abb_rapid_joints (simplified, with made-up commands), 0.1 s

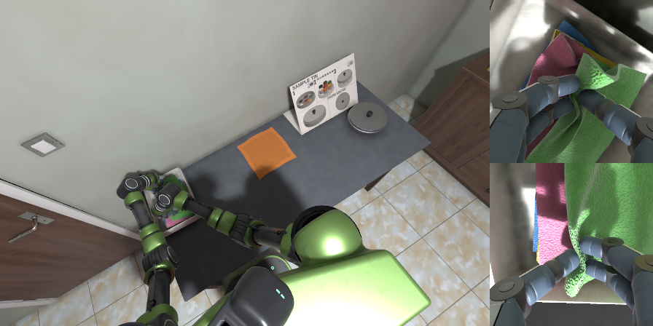R joints -35 32 71 33 -74 118, 577 188 874, 12 5 -99, 5 -100 -5, 1, tips 0 -1 143, 12 15 146, -12 18 145. L joints 3 36 64 40 -77 105, 741 181 875, 17 -2 -98, 38 -92 9, 1, tips 0 15 144, 12 -1 145, -12 -4 146. Torso joints 614. Base. Camera 68 -79 1980, 44 -15 -89, -49 -86 -10
T_ROB_R: MoveAbsJ [-34.7,31.6,70.8,33.1,-74.0,118.4], v10, fine, tool0;
T_ROB_R: g_MoveTo 0.5;
T_ROB_R: Set_thumb [0.0,-1.1,143.4];
T_ROB_R: Set_index [11.5,15.2,146.1];
T_ROB_R: Set_middle [-11.5,17.9,145.2];
T_ROB_L: MoveAbsJ [2.8,35.6,63.8,40.1,-76.7,105.1], v10, fine, tool0;
T_ROB_L: g_MoveTo 0.7;
T_ROB_L: Set_thumb [0.0,15.0,144.2];
T_ROB_L: Set_index [11.5,-1.1,145.4];
T_ROB_L: Set_middle [-11.5,-4.4,145.9];
Set_torso [614.2];
Set_base [0.0,0.0,0.0];

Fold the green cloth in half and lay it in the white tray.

T_ROB_R: MoveAbsJ [-36.0,32.9,66.5,32.9,-70.7,117.8], v200, fine, tool0;
T_ROB_R: g_MoveTo 0.0;
T_ROB_R: Set_thumb [0.0,13.2,134.8];
T_ROB_R: Set_index [11.5,0.4,140.2];
T_ROB_R: Set_middle [-11.5,7.7,141.8];
T_ROB_L: MoveAbsJ [4.3,35.4,61.9,41.1,-75.8,102.4], v100, fine, tool0;
T_ROB_L: g_MoveTo 0.0;
T_ROB_L: Set_thumb [0.0,-1.2,137.3];
T_ROB_L: Set_index [11.5,10.0,139.4];
T_ROB_L: Set_middle [-11.5,9.4,139.2];
